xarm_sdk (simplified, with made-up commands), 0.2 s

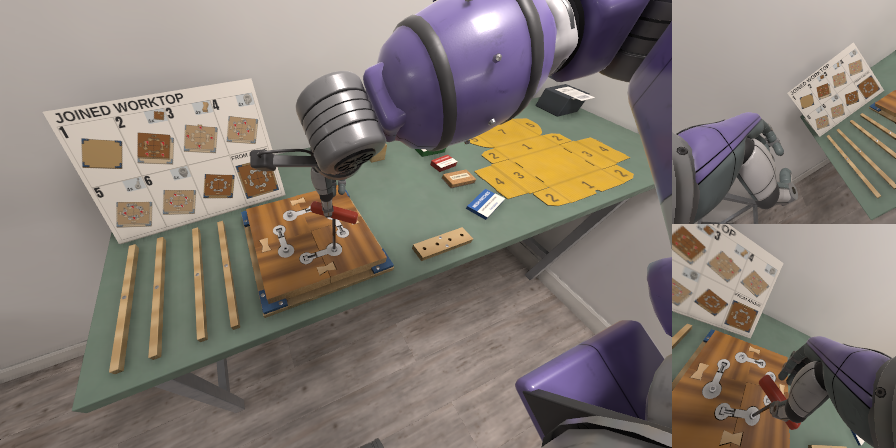R 451 -138 190, 0 -1 -100, 95 -32 0, 33, tips 15 23 125, 21 71 125, 4 71 125, -12 72 121. L 396 401 409, 0 0 -100, -100 0 0, 12, tips 18 -28 106, 18 -66 108, 6 -43 74, -10 -40 65. Base. Head -22 49. Camera 139 -29 506, 61 -24 -76, -37 -93 0
right.set_servo_cartesian([451.2, -138.1, 189.6, 179.9, 0.4, 71.3])
right.set_gripper_position(294)
right.move_thumb(15.0, 22.7, 124.5)
right.move_index(21.2, 70.5, 125.0)
right.move_middle(4.4, 71.2, 124.8)
right.move_ring(-12.4, 71.6, 121.3)
left.set_servo_cartesian([396.3, 401.1, 408.6, -179.9, 0.0, -89.9])
left.set_gripper_position(106)
left.move_thumb(17.7, -27.9, 105.9)
left.move_index(18.0, -66.2, 108.2)
left.move_middle(6.0, -43.4, 74.1)
left.move_ring(-9.7, -40.1, 65.5)
base.move(0.0, 0.0, 0.0)
head.move(-22.0, 49.1)

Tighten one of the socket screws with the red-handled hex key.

right.set_servo_cartesian([446.1, -137.1, 189.6, 180.4, 0.2, 97.3])
right.set_gripper_position(291)
right.move_thumb(15.1, 23.3, 124.6)
right.move_index(21.2, 71.3, 125.0)
right.move_ring(-12.3, 70.6, 121.2)
left.set_servo_cartesian([396.7, 400.8, 408.1, -179.9, 0.0, -89.8])
left.set_gripper_position(109)
left.move_thumb(17.6, -27.5, 106.7)
left.move_index(18.5, -65.3, 108.3)
left.move_middle(6.1, -43.5, 73.5)
left.move_ring(-9.7, -40.2, 64.7)
base.move(0.1, -0.2, 0.0)
head.move(-21.8, 49.1)
